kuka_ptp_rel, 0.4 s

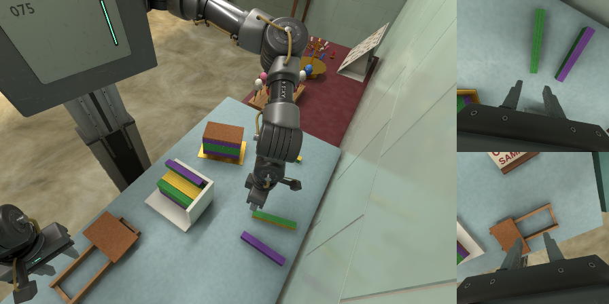R joints 94 43 -123 128 -63 -16 -10, 380 -291 157, 0 0 -100, 0 -100 0, 42. L joints 83 18 -110 74 -67 0 -11, 574 188 109, -1 0 -100, 38 -92 0, 42. Torso joints 921. Base. Camera 708 -108 741, -41 45 -79, 69 72 5

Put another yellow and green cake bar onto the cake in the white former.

R: PTP_REL {A1 0.00, A2 -0.05, A3 0.00, A4 0.03, A5 -0.02, A6 -0.02, A7 0.08}
L: PTP_REL {A1 -3.49, A2 -1.68, A3 -0.39, A4 -6.85, A5 2.35, A6 0.11, A7 0.82}
